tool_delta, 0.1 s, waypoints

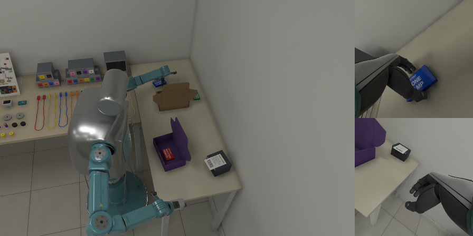R 78 1466 588, -7 98 20, 95 0 32, 26, tips 15 27 124, 21 67 125, 4 68 125. L -43 1570 1633, 0 100 0, 52 0 -86, 70, tips 15 -4 125, 21 -89 125, 4 -89 125. Base. Camera 2387, 5 78 63, 100 -6 0

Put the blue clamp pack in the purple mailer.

R500500500500500499501t500500500i500500500m500500500 L500500500500500500493t500496500i500506500m500505500 B500500500
